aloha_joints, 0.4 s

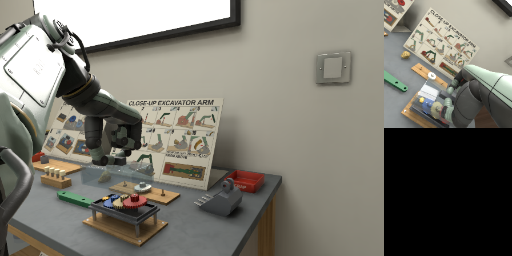R joints -57 -5 123 -29 -88 42, 389 310 139, 7 2 -100, 99 14 7, 2, tips 21 40 129, 24 67 131, 8 55 75, -13 52 67. Torso joints 730. Base. Camera 117 -130 280, 76 64 -14, 64 -77 -3
[-0.995, -0.091, 2.139, -0.513, -1.531, 0.734, 0.02, 0.021, 0.040, 0.129, 0.024, 0.067, 0.131, 0.008, 0.055, 0.075, -0.013, 0.052, 0.067, 0.730, 0.000, 0.000, 0.000]

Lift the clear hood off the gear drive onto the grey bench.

[-1.181, 0.041, 2.022, -0.597, -1.633, 0.864, 0.00, 0.024, 0.050, 0.124, 0.026, 0.057, 0.125, 0.008, 0.055, 0.075, -0.013, 0.052, 0.067, 0.730, 0.000, 0.000, 0.000]
